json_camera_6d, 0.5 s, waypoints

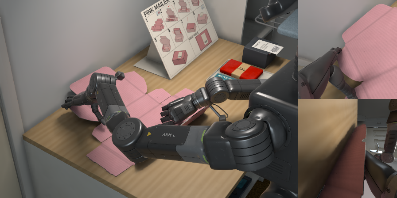R 61 77 1635, -57 25 78, -65 44 -62, 56, tips 14 -2 124, 15 95 125, 6 43 74, -10 40 66, -21 39 59. L -218 63 1630, 1 81 59, 77 38 -52, 96, tips 15 37 106, 21 -133 105, 4 -130 108, -12 -131 104, -31 -125 83. Base. Camera 1044, 0 -81 -59
{"right": {"position": [0.061, 0.077, 1.635], "rotation": [0.498, 0.863, 0.090, -0.653, 0.441, -0.616], "gripper": 0.056, "thumb": [0.014, -0.002, 0.124], "index": [0.015, 0.095, 0.125], "middle": [0.006, 0.043, 0.074], "ring": [-0.010, 0.040, 0.066], "little": [-0.021, 0.039, 0.059]}, "left": {"position": [-0.218, 0.063, 1.630], "rotation": [0.644, -0.454, 0.616, 0.765, 0.377, -0.522], "gripper": 0.096, "thumb": [0.015, 0.037, 0.106], "index": [0.021, -0.133, 0.105], "middle": [0.004, -0.130, 0.108], "ring": [-0.012, -0.131, 0.104], "little": [-0.031, -0.125, 0.083]}, "base": [0.000, 0.000, 0.000]}

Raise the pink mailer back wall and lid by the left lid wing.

{"right": {"position": [0.064, 0.086, 1.645], "rotation": [0.507, 0.859, 0.067, -0.666, 0.440, -0.602], "gripper": 0.056, "thumb": [0.034, -0.004, 0.122], "index": [0.018, 0.093, 0.126], "middle": [0.006, 0.043, 0.075], "ring": [-0.010, 0.040, 0.066], "little": [-0.021, 0.039, 0.059]}, "left": {"position": [-0.194, 0.021, 1.567], "rotation": [0.645, -0.453, 0.616, 0.764, 0.374, -0.525], "gripper": 0.096, "thumb": [0.015, 0.037, 0.106], "index": [0.021, -0.123, 0.111], "middle": [0.004, -0.130, 0.108], "ring": [-0.012, -0.131, 0.104], "little": [-0.031, -0.125, 0.084]}, "base": [-0.001, -0.001, 0.000]}
